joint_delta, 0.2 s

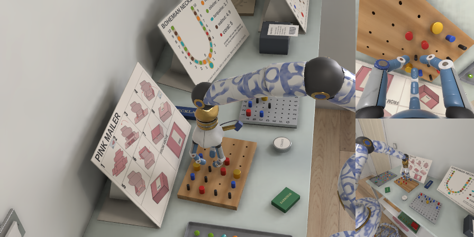R joints -11 46 -38 85 30 60 -100, 578 -121 888, 0 -1 -100, 39 92 -1, 26, tips 0 -21 147, 18 10 146, -18 10 146. Torso joints 498. Camera 642 924 2017, 1 -74 -67, -99 7 -10

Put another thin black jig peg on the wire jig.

R502508507502506487500499t500500500i500500500m500500500
